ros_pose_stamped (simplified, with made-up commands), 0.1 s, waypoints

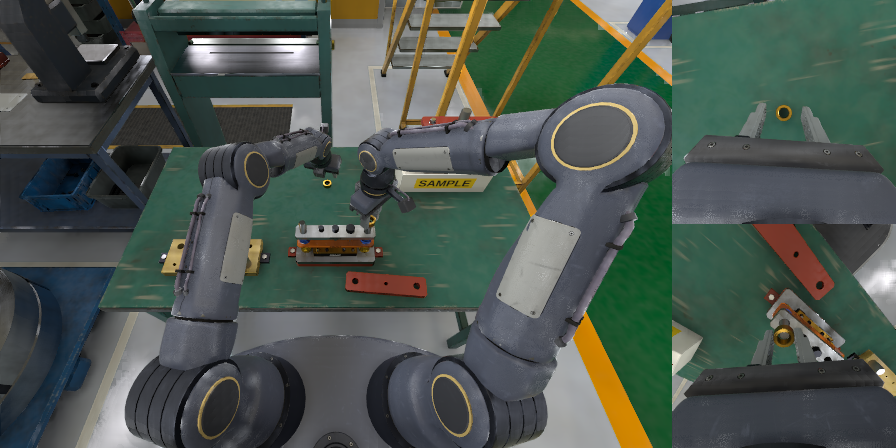R 451 -86 179, 0 0 -100, -71 71 0, 29. L 725 32 64, 41 -10 -91, -26 -97 -1, 51. Base. Head 0 56. Camera 45 0 766, 56 0 -83, 0 -100 0
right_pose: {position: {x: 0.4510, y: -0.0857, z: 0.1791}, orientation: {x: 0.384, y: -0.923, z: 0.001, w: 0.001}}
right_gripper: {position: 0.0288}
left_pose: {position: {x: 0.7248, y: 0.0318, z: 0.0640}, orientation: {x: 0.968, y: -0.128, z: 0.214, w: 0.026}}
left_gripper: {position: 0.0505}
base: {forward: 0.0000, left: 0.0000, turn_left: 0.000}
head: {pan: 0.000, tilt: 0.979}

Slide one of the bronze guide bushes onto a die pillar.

right_pose: {position: {x: 0.4503, y: -0.0853, z: 0.1514}, orientation: {x: 0.387, y: -0.922, z: -0.001, w: -0.003}}
right_gripper: {position: 0.0010}
left_pose: {position: {x: 0.7245, y: 0.0320, z: 0.0641}, orientation: {x: 0.970, y: -0.124, z: 0.208, w: 0.027}}
base: {forward: 0.0001, left: 0.0000, turn_left: 0.000}
head: {pan: -0.008, tilt: 0.977}
